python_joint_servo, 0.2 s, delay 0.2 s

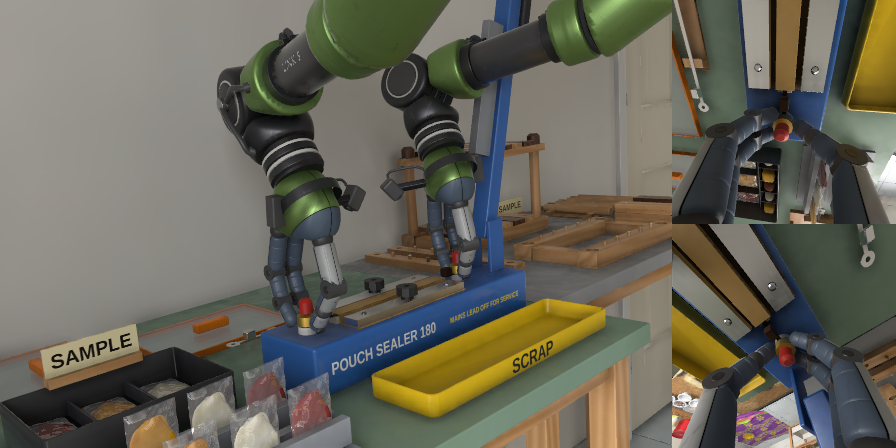R joints -12 13 65 19 -106 45, 461 -122 77, 3 -14 -99, 87 -49 10, 14, tips 0 -16 146, 12 15 147, -12 14 147. L joints -12 11 67 6 -112 10, 460 133 77, 10 0 -100, -99 5 -10, 15, tips 0 18 146, 12 -15 148, -12 -14 147. Torso joints 830. Base. Camera -113 570 292, 75 -64 -17, -66 -75 -9
right.servo_j([-0.216, 0.219, 1.128, 0.338, -1.855, 0.782])
right.gripper.move(0.014)
right.move_thumb(0.000, -0.016, 0.146)
right.move_index(0.012, 0.015, 0.147)
right.move_middle(-0.012, 0.014, 0.147)
left.servo_j([-0.209, 0.193, 1.166, 0.098, -1.950, 0.171])
left.gripper.move(0.015)
left.move_thumb(0.000, 0.018, 0.146)
left.move_index(0.012, -0.015, 0.148)
left.move_middle(-0.012, -0.014, 0.147)
torso.move(0.830)
base.move(0.000, 0.000, 0.000)

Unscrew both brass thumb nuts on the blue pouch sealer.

right.servo_j([-0.216, 0.219, 1.128, 0.338, -1.854, 0.781])
right.gripper.move(0.000)
right.move_thumb(0.000, 0.023, 0.119)
right.move_index(0.012, -0.016, 0.130)
right.move_middle(-0.012, -0.017, 0.130)
left.servo_j([-0.209, 0.193, 1.165, 0.098, -1.950, 0.172])
left.gripper.move(0.000)
left.move_thumb(0.000, -0.021, 0.120)
left.move_index(0.012, 0.017, 0.130)
left.move_middle(-0.012, 0.016, 0.130)
